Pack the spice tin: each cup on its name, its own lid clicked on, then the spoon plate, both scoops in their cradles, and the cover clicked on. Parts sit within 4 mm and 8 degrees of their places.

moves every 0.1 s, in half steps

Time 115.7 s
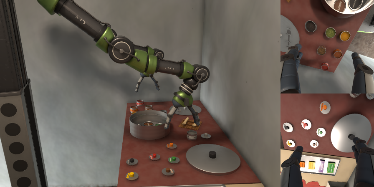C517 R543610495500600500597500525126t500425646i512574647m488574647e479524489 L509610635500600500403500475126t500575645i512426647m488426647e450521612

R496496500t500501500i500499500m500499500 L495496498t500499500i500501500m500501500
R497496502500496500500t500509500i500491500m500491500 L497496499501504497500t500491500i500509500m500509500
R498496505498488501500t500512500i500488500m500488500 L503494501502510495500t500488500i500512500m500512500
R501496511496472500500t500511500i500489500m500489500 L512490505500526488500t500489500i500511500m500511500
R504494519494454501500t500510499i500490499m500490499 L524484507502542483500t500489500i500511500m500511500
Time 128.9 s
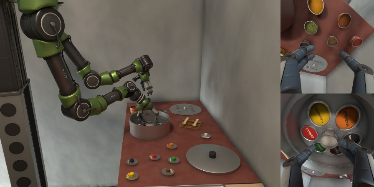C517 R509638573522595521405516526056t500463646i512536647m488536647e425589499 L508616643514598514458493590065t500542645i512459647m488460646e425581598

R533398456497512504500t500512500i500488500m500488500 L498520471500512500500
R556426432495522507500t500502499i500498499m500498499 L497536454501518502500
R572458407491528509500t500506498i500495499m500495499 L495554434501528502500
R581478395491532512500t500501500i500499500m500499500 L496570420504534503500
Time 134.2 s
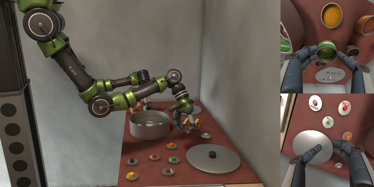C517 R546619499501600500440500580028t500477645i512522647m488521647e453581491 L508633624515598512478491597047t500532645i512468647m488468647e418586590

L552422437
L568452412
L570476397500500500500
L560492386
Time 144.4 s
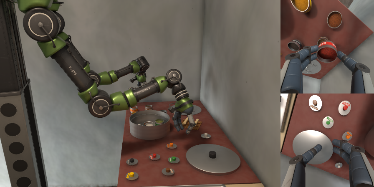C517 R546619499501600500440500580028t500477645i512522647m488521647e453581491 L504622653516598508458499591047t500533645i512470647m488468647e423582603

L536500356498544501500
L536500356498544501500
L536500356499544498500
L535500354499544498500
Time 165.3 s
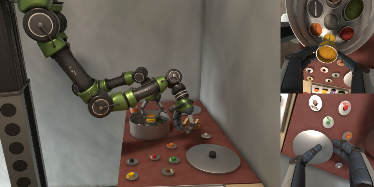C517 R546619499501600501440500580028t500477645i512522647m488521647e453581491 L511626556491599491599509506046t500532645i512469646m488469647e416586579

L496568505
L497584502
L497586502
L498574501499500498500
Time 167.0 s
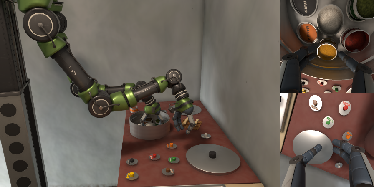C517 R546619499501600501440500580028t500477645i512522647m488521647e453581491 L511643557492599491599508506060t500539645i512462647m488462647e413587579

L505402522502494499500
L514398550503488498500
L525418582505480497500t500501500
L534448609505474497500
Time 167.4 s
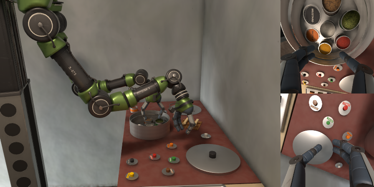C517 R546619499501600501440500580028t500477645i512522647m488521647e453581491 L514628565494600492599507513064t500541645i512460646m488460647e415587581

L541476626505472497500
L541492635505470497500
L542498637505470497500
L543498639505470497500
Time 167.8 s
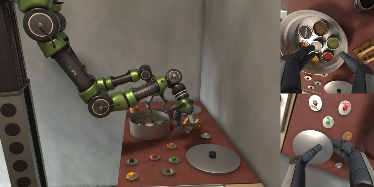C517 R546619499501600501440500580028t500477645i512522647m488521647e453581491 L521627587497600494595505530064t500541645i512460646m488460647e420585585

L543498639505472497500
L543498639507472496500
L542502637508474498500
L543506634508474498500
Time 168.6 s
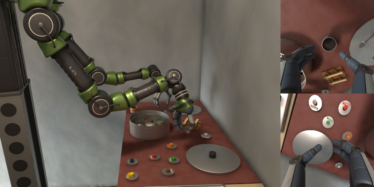C517 R546619499501600500440500580028t500477645i512522647m488521647e453581491 L534635625499600499585501553064t500541645i512460646m488460647e434576598

L502544515
L497524504
hold
hold
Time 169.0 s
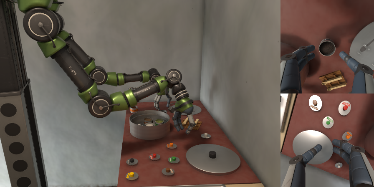C517 R546619499501600501440500580028t500477645i512522647m488521647e453581491 L534639626500600500584500554064t500541645i512460646m488460647e435575598

hold
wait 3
L499506498
L500514500500498500500t500496500i500504500m500504500
L502530499t500495500i500505500m500505500
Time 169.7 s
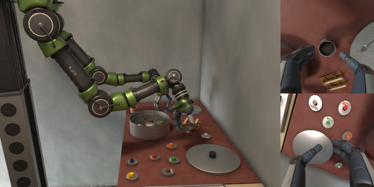C517 R546619499501600501440500580028t500477645i512522647m488521647e453581491 L534640626500600500584500554063t500541645i512461647m488460647e435575598

L500538500t500495500i500505500m500505500
L499540498t500495500i500505500m500505500
L497532499t500495500i500505500m500505500
L497520499t500495500i500505500m500505500
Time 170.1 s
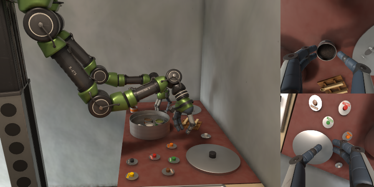C517 R546619499501600500440500580028t500477645i512522647m488521647e453581491 L535647626500600500584501554051t500534645i512466647m488466647e437574599

Lt500495500i500499500m500505500
Lt500499500i500501500m500501500
Lt500496499i500504499m500504499
Lt500492498i500508498m500507498
Lt500489497i500509498m500509498
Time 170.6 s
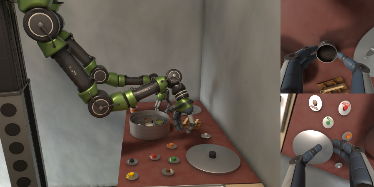C517 R546619499501600501440500580028t500477645i512522647m488521647e453581491 L535648626500600500584500554046t500532645i512468646m488469646e437574599

hold
Li500509499
Lt500490498
L497498499
L497490499
L497478499
L496450497502492499500
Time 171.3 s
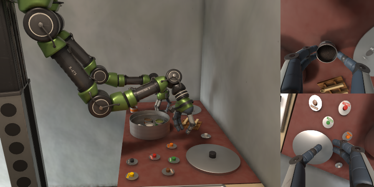C517 R546619499501600500440500580028t500477645i512522647m488521647e453581491 L535646626500600500584500554046t500532645i512468646m488469646e436574599

L492416493502478499500
L479392479500466500500
L460382461500458500500
L437396437500456500500
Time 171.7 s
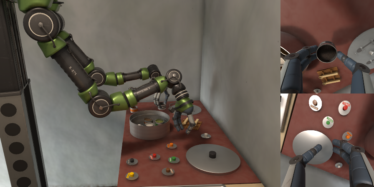C517 R546619499501600500440500580028t500477645i512522647m488521647e453581491 L531630623500600500573500568046t500532645i512468646m488469646e433577596

L416422416500456500500
L403452401500460500500
L398478395500462500500
L394492392499464503500
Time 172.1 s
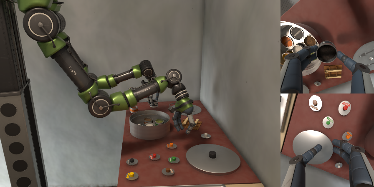C517 R546619499501600501440500580028t500477645i512522647m488521647e453581491 L516622607501600500556499583046t500532645i512468646m488469646e422584589

L393500390499464503500
L395502394499466503500
L400504398498470501500
L413502414500476500500
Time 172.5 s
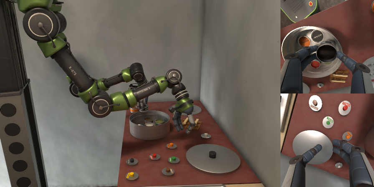C517 R546619499501600501440500580028t500477645i512522647m488521647e453581491 L500623590501600500540499592046t500532645i512468646m488469646e410588584

L432502432499484503500
L456500458
L477500479499496503500
L491500491
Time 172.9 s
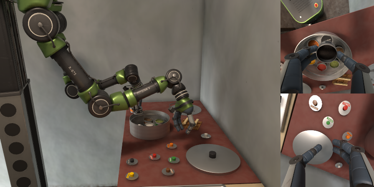C517 R546619499501600501440500580028t500477645i512522647m488521647e453581491 L493623583500600500534499594046t500532645i512468646m488469646e405590582

hold
hold
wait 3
L498508501
L498522501498500501500
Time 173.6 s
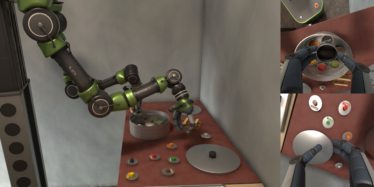C517 R546619499501600501440500580028t500477645i512522647m488521647e453581491 L493623583500600500534500594046t500532645i512468646m488469646e405590582

L498548501
L499570503497500504500
L498586501
L498588501
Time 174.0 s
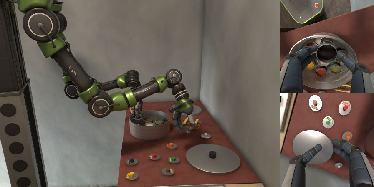C517 R546619499501600501440500580028t500477645i512522647m488521647e453581491 L493633583498600499534501594046t500532645i512468646m488469646e404590582

L497576499
L497558499t500492499i500507499m500507499
L497542499t500497500i500502500m500502500
L497530499t500501500i500499500m500499500
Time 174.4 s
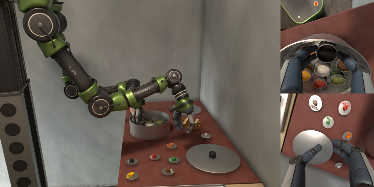C517 R546619499501600501440500580028t500477645i512522647m488521647e453581491 L493644583498600499534502594047t500532645i512468647m488468647e403590583

L498518501t500502500i500498500m500498500
L498508501t500503500i500497500m500497500
Lt500503500i500497500m500497500
Li500497500m500497500
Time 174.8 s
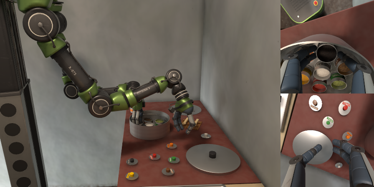C517 R546619499501600501440500580028t500477645i512522647m488521647e453581491 L493647583498600499534502594054t500536645i512465647m488465647e403590583

Lt500502500
hold
L497492499
L497480499t500501500
L498456501501492497500t500505500i500496500m500496500
L499432503499480494500
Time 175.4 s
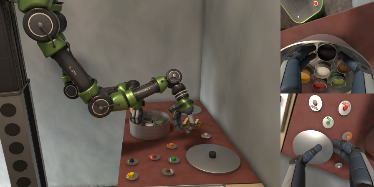C517 R546619499501600501440500580028t500477645i512522647m488521647e453581491 L493644583498600499534501594058t500538645i512463647m488463647e402590583

L502416508496462489500
L508418514494446481500
L515432523491434471500
L522448531488430463500
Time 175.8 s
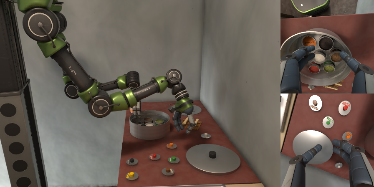C517 R546619499501600501440500580028t500477645i512522647m488521647e453581491 L494631585509600497509502600064t500542645i512460647m488460647e404590583

L527464540486430458500
L530478545485432456500
L534490548482432460500
L538496552478430464500
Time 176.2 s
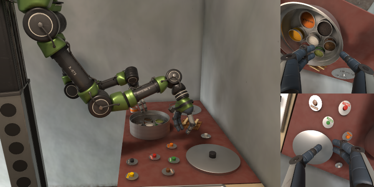C517 R546619499501600501440500580028t500477645i512522647m488521647e453581491 L500627592533594497472513595064t500542645i512460647m488460647e402591585

L542498554474428471500
L546498557472426474500
L546498557469426478500
L548498558467426482500
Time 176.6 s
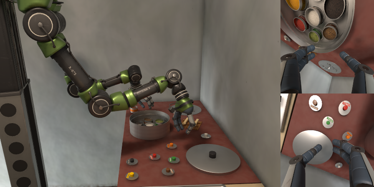C517 R546619499501600501440500580028t500477645i512522647m488521647e453581491 L508627601548587500440533573065t500542645i512460647m488460647e406589587

L547498559465426483500
L548498561464426486500
L546498561465426487500
L542500563464426488500
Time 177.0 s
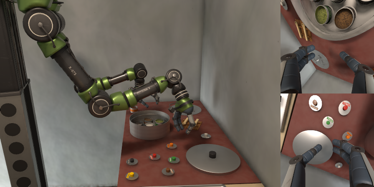C517 R546619499501600501440500580028t500477645i512522647m488521647e453581491 L516627610555583505421550535065t500542645i512460647m488460647e415587591

L536498565465426490500
L529498569465426490500
L518496570466424492500
L503498571466424492500
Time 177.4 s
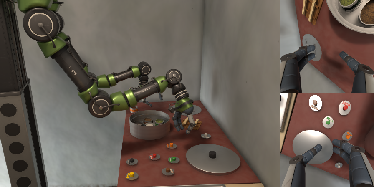C517 R546619499501600501440500580028t500477645i512522647m488521647e453581491 L522627621556582512419557489065t500542645i512460647m488460647e421583596

L489498570466424492500
L473498566468424492500
L460498559468424492500
L447498553469424494500
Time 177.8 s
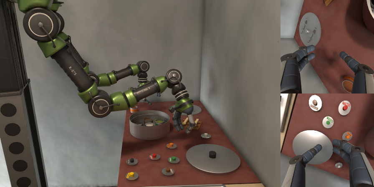C517 R546619499501600501440500580028t500477645i512522647m488521647e453581491 L519626633552583521435554446065t500542645i512460647m488460647e421583601

L440498545469422494500
L436498541470422496500
L434498537471422498500
L432500534470422500500
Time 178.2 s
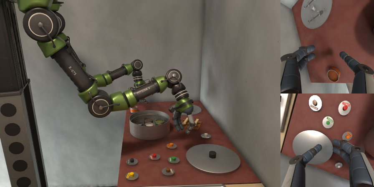C517 R546619499501600501440500580028t500477645i512522647m488521647e453581491 L509626640544586528468544416065t500542645i512460647m488460647e414586602

L432500531471422505500
L434498530470424512500
L439500530471426518500
L442502528471428526500
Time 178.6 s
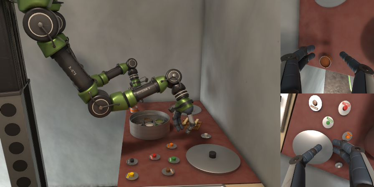C517 R546619499501600501440500580028t500477645i512522647m488521647e453581491 L498627645527592528505528404065t500542645i512460647m488460647e409587603

L447510528473428529500
L448520527474428531500
L454536524479428528500
L461552520483428523500
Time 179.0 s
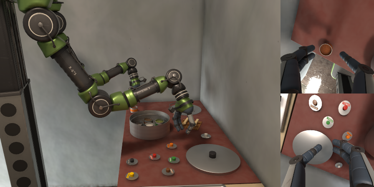C517 R546619499501600500440500580028t500477645i512522647m488521647e453581491 L489630650501598519540517410065t500542645i512460647m488460647e411586607

L468560513491442517500
L481556506496464509500
L489542501499484503500
hold
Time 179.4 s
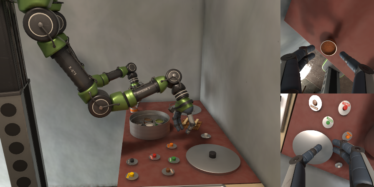C517 R546619499501600500440500580028t500477645i512522647m488521647e453581491 L485639651489599514561517423065t500542645i512460647m488460647e410586607

hold
hold
L497498499500500500500
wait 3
L500506500
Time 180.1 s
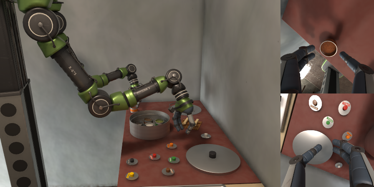C517 R546619499501600500440500580028t500477645i512522647m488521647e453581491 L485640651489599513561517423065t500542645i512460647m488460647e410586607

L500516500t500495500i500504500m500504500
L500532500i500505500m500505500
L499542498t500495500i500505500m500505500
L499542498t500495500i500505500m500505500
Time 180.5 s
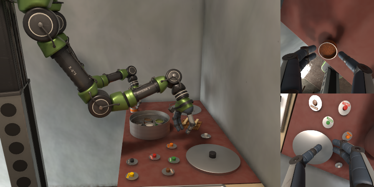C517 R546619499501600500440500580028t500477645i512522647m488521647e453581491 L485645652489599513561517423056t500537645i512464647m488464647e410586607

L497534499t500495500i500505500m500505500
L497520499t500495500i500505500m500505500
Lt500499501i500505500m500499500
Lt500499500i500501500m500501500
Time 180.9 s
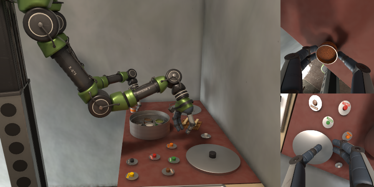C517 R546619499501600500440500580028t500477645i512522647m488521647e453581491 L485649651489599513561517423049t500534645i512468647m488467647e410586607

Lt500494499i500504499m500505499
Lt500489498i500507499m500509499
Lt500489497i500508498m500509498
Lt500488497i500509498m500509498
hold
Lt500489498
hold
L499492498
L499480498
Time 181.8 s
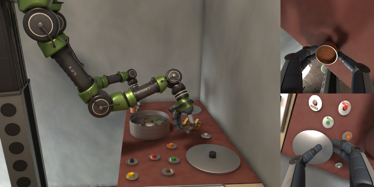C517 R546619499501600500440500580028t500477645i512522647m488521647e453581491 L485649651489599513561517423047t500532645i512469646m488468646e410586607

L500454496500496500500
L501424493500490500500
L502400478500486500500
L503388457500486500500
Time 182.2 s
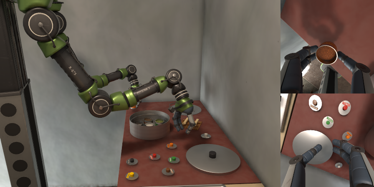C517 R546619499501600500440500580028t500477645i512522647m488521647e453581491 L485640650489599513564517425047t500532645i512469646m488468646e409586606

L506396428500488500500
L507416402
L509444381500498500500
L511468368500502500500
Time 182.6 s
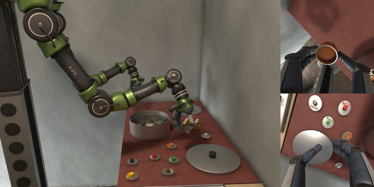C517 R546619499501600500440500580028t500477645i512522647m488521647e453581491 L487625637488599513568517429047t500532645i512469646m488468646e408588601

L512486361500504500500
L513494360498506501500
L511498359498506501500
L513500360500508500500
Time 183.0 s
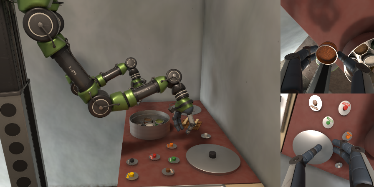C517 R546619499501600500440500580028t500477645i512522647m488521647e453581491 L489623614488598513566518427047t500532645i512469646m488468646e405590594

L512502358500508500500
L513500360500508500500
L513500360497506499500
L512500361497506499500
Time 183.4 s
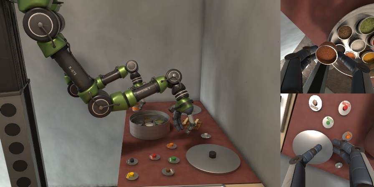C517 R546619499501600500440500580028t500477645i512522647m488521647e453581491 L492624591489598514563518424047t500532645i512469646m488468646e404590589

L511500363497506499500
L510500371499506498500
L509500392499506498500
L505500419
